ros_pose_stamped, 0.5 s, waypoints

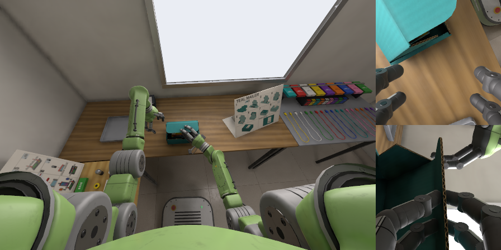R 529 13 182, 69 71 12, -17 -1 99, 0, tips 19 -2 145, 18 11 146, -18 7 145, -18 -5 145. L 560 185 193, 2 -11 -99, -89 45 -7, 80, tips 18 48 147, 18 -48 147, -18 -47 147, -18 48 147. Base. Camera 105 -2 835, 57 -1 -82, -2 -100 0
right_pose: {position: {x: 0.5290, y: 0.0127, z: 0.1823}, orientation: {x: 0.214, y: 0.626, z: 0.678, w: 0.320}}
right_gripper: {position: 0.0000}
right_thumb: {thumb_x: 0.0191, thumb_y: -0.0017, thumb_z: 0.1446}
right_index: {index_x: 0.0184, index_y: 0.0105, index_z: 0.1459}
right_middle: {middle_x: -0.0184, middle_y: 0.0071, middle_z: 0.1449}
right_ring: {ring_x: -0.0184, ring_y: -0.0054, ring_z: 0.1449}
left_pose: {position: {x: 0.5603, y: 0.1849, z: 0.1928}, orientation: {x: 0.519, y: -0.853, z: 0.055, w: 0.019}}
left_gripper: {position: 0.0802}
left_thumb: {thumb_x: 0.0185, thumb_y: 0.0483, thumb_z: 0.1471}
left_index: {index_x: 0.0184, index_y: -0.0479, index_z: 0.1470}
left_middle: {middle_x: -0.0184, middle_y: -0.0475, middle_z: 0.1471}
left_ring: {ring_x: -0.0184, ring_y: 0.0478, ring_z: 0.1470}
base: {forward: 0.0000, left: 0.0000, turn_left: 0.000}

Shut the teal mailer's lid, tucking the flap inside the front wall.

right_pose: {position: {x: 0.5370, y: 0.0105, z: 0.1683}, orientation: {x: 0.087, y: 0.557, z: 0.701, w: 0.436}}
right_thumb: {thumb_x: 0.0182, thumb_y: 0.0194, thumb_z: 0.1306}
right_index: {index_x: 0.0184, index_y: -0.0277, index_z: 0.1207}
right_middle: {middle_x: -0.0184, middle_y: -0.0229, middle_z: 0.1249}
right_ring: {ring_x: -0.0184, ring_y: 0.0276, ring_z: 0.1225}
left_pose: {position: {x: 0.5800, y: 0.1694, z: 0.1978}, orientation: {x: 0.696, y: -0.678, z: 0.067, w: 0.226}}
left_gripper: {position: 0.0805}
left_thumb: {thumb_x: 0.0185, thumb_y: 0.0478, thumb_z: 0.1468}
left_index: {index_x: 0.0184, index_y: -0.0475, index_z: 0.1470}
left_middle: {middle_x: -0.0184, middle_y: -0.0469, middle_z: 0.1470}
base: {forward: 0.0003, left: 0.0002, turn_left: 0.000}
